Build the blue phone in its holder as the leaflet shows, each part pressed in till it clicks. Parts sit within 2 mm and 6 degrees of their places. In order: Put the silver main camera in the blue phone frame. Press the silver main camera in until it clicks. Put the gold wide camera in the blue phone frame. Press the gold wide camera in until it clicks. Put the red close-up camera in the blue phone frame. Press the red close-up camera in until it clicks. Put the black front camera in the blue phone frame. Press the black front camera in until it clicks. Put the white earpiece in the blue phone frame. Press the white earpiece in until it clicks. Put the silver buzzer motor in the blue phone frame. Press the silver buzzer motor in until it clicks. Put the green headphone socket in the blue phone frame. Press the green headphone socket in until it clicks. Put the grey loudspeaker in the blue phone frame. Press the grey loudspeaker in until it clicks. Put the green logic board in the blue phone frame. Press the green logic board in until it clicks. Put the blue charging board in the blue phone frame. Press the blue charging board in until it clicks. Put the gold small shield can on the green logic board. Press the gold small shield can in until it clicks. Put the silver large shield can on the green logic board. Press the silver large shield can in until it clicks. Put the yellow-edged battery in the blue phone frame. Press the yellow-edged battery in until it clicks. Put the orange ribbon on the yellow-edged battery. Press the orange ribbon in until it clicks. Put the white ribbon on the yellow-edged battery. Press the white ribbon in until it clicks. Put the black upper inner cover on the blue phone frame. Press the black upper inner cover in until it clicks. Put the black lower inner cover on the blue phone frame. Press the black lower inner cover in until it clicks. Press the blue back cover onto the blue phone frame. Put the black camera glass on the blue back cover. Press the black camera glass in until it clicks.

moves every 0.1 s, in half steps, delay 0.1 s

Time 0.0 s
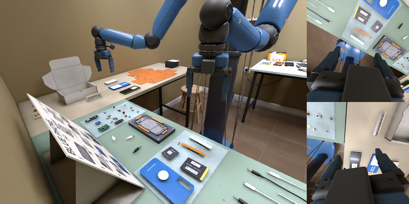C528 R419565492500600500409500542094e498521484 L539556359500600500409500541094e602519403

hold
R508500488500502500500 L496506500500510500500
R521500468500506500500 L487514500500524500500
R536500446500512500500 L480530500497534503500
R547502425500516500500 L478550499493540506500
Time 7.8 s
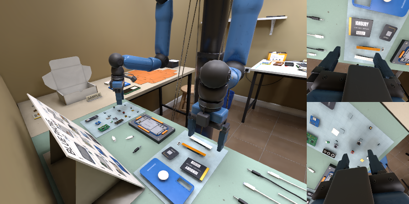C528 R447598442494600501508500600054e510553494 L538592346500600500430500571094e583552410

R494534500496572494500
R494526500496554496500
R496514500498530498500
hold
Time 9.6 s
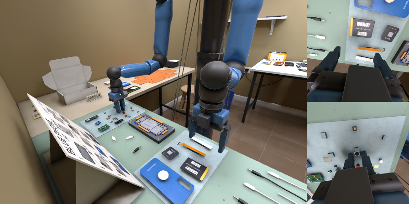C528 R445614443500600500563500578024e508553492 L538593346500600500430500571094e583552410

hold
R502498500
R502488500500500500496
R500476500
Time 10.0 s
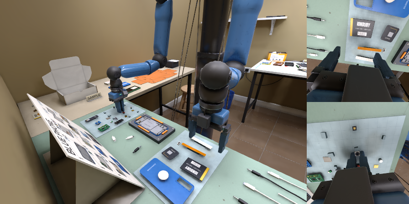C528 R445613443500600500563500578013e508553492 L538593346500600500430500571094e583552410

R500468500
R500466500
R500480500
R500494500
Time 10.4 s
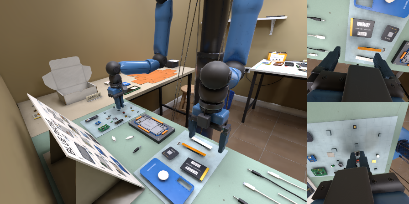C528 R445606443500600500563500578013e508553492 L538593346500600500430500571094e583552410

hold
hold
R517498487500488500500
R538496472500474500500
R561494456500460500500
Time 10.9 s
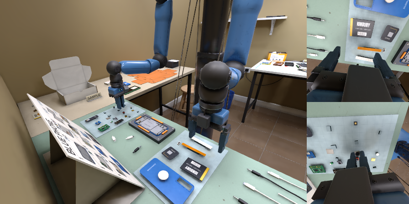C528 R449606440500600501555500584013e509553493 L538593346500600500430500571094e583552410

R576492441500448500500
R586492433500438500500
R591494432498434498500
R591496432498436498500
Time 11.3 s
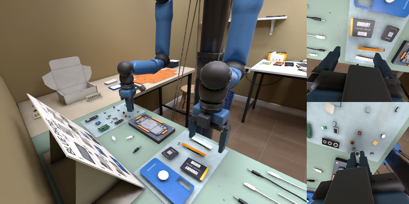C528 R466605427499600501519500598013e512553492 L538593346500600500430500571094e583552410

R589496431500440498500
R591498430500444498500
R591500428500448498500
R593504430500446498500
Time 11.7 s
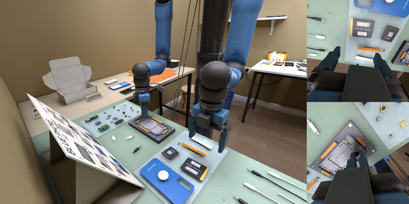C528 R488604410499600501469499595013e513552485 L538593346500600500430500571094e583552410

R591508432498444498500
R578508437498448500500
R565506448498456500500
R542510467500470498500
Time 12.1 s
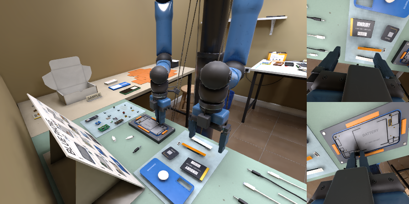C528 R504606398499600500438499578013e514551478 L538593346500600500430500571094e583552410

R521514483500484498500
R508510493
hold
hold
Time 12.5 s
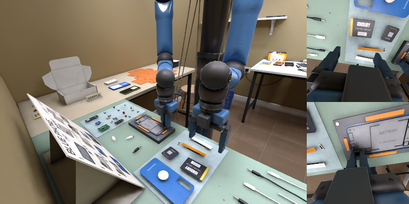C528 R509608394500600500430500571013e515549474 L538593346500600500430500571094e583552410

hold
R500502500
R498506500500502500500
hold
R500502500500500500510
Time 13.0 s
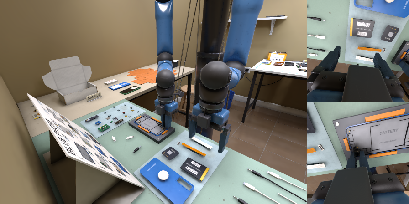C528 R509609394500600500430500572013e515549474 L538593346500600500430500571094e583552410

R500502500500500500506
hold
hold
hold
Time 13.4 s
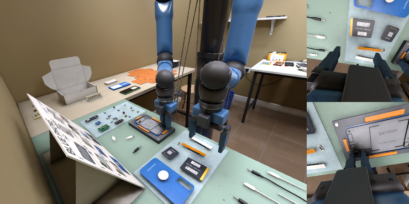C528 R509609394500600500430500572019e515549474 L538593346500600500430500571094e583552410

R500496500
R500490500
R492490494
R487496487
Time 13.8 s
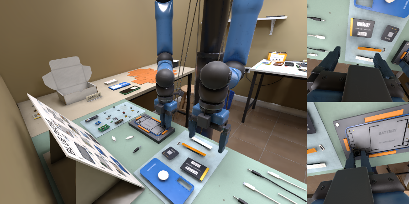C528 R508608394500600500430500572019e515549474 L538593346500600500430500571094e583552410

R491500491
hold
R500498500
R500498500500500500481
hold
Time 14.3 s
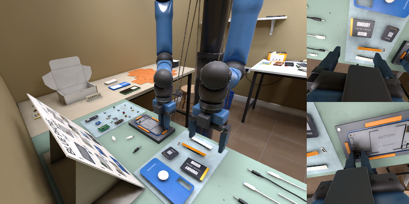C528 R507608392500600500430500572019e514549472 L538593346500600500430500571094e583552410

hold
hold
hold
hold
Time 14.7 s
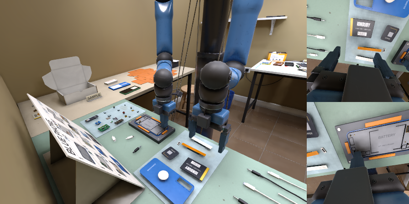C528 R507607392500600500430500572000e514549472 L538593346500600500430500571094e583552410

R500504500
R500514500
R500522500
R500532502
R500536502
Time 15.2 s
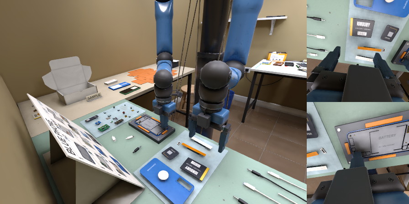C528 R507608392500600500430500572000e514548471 L538592347500600499430500571094e583552410

R500538502
R500530502
R500514502
R500508502
